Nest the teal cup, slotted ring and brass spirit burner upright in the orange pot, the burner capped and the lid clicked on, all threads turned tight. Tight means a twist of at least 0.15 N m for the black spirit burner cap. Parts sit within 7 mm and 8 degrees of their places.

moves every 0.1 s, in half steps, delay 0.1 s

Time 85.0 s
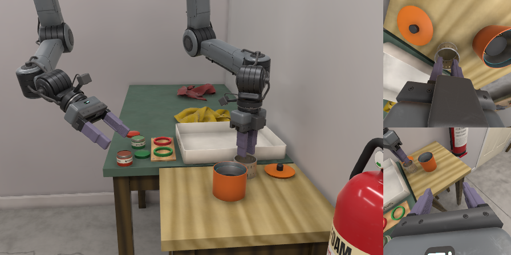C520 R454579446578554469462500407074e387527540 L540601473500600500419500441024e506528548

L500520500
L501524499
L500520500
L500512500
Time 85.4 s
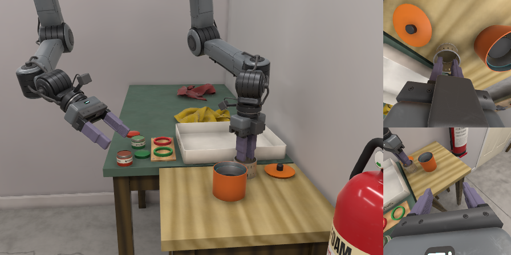C520 R454579446578554469462500407074e387527540 L540605473500600500419500441024e511527550

hold
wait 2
L500500500500500500516
hold
hold
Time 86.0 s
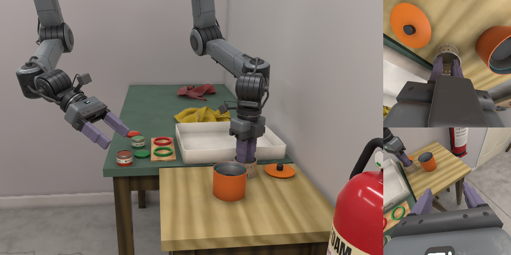C520 R454579446578554469462500407074e387527540 L540606473500600500419500441024e512527550

hold
hold
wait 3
L499500499
Le474502502
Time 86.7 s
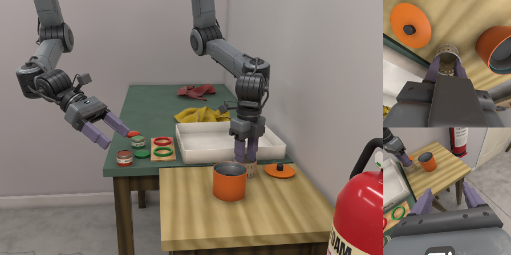C520 R454579446578554469462500407074e387527540 L540606473500600500419500441037e512527550

Le456502502
Le457502501
Le463502501
Le466500501
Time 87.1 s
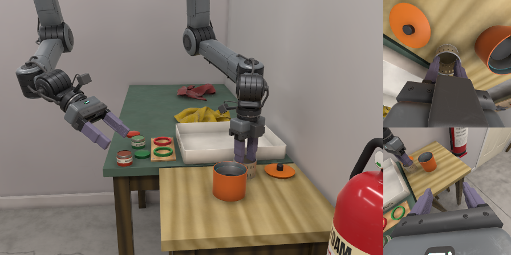C520 R454579446578554469462500407074e387527540 L539606473500600500419500441038e505528550

Le470500500
Le475500499
Le476498497
L500490500500504500500
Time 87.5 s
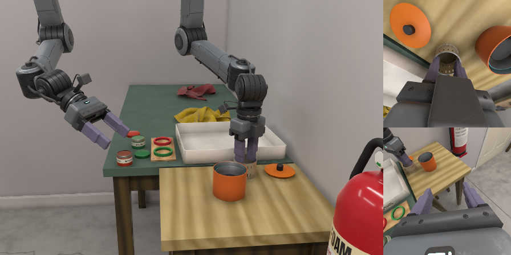C520 R454579446578554469462500407074e387527540 L539606473500600500419500441038e498528549

L499474499500512500500
L499452496500518500500
L495432488500520500500
L486422472500522500500
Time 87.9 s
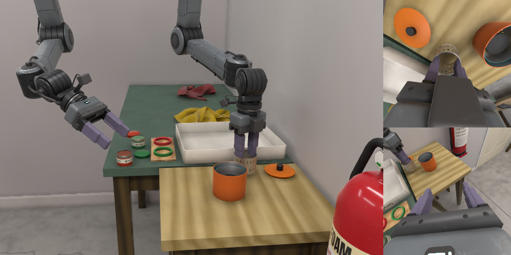C520 R455579446578554469462500407074e387527540 L539601473500600500415500448038e495527549

L477420454500524500500
L466434433500524500500
L459456419500524500500
L459480419500524500500
